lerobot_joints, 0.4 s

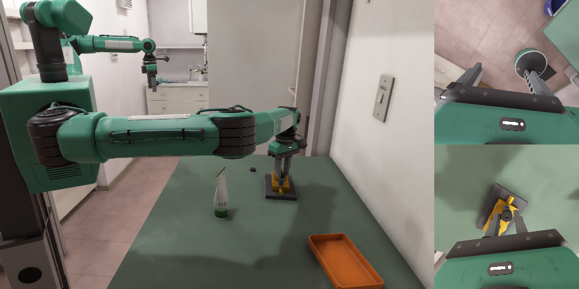R joints 93 28 -101 67 -84 83 118, 739 -209 1098, 0 -1 -100, -99 -17 0, 31. L joints 12 119 -5 109 120 -88 14, 418 525 1319, 0 0 -100, 0 -100 0, 110. Torso joints 778. Base. Camera 189 -931 1546, 35 86 -36, 92 -38 -1
{"right_j1.pos": 93.1, "right_j2.pos": 27.8, "right_j3.pos": -100.9, "right_j4.pos": 66.5, "right_j5.pos": -84.0, "right_j6.pos": 82.6, "right_j7.pos": 118.4, "right_grip.pos": 28, "left_j1.pos": 11.6, "left_j2.pos": 119.5, "left_j3.pos": -4.9, "left_j4.pos": 109.3, "left_j5.pos": 119.8, "left_j6.pos": -87.6, "left_j7.pos": 14.5, "left_grip.pos": 100, "t1.pos": 778.3, "forward.pos": 0.0, "left.pos": 0.0, "turn_left.pos": 0.0}

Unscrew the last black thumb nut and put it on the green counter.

{"right_j1.pos": 93.2, "right_j2.pos": 27.8, "right_j3.pos": -100.9, "right_j4.pos": 66.5, "right_j5.pos": -84.0, "right_j6.pos": 82.6, "right_j7.pos": 118.4, "right_grip.pos": 0, "left_j1.pos": 11.6, "left_j2.pos": 119.5, "left_j3.pos": -4.9, "left_j4.pos": 109.3, "left_j5.pos": 119.8, "left_j6.pos": -87.6, "left_j7.pos": 14.5, "left_grip.pos": 100, "t1.pos": 778.3, "forward.pos": 0.0, "left.pos": 0.0, "turn_left.pos": 0.0}
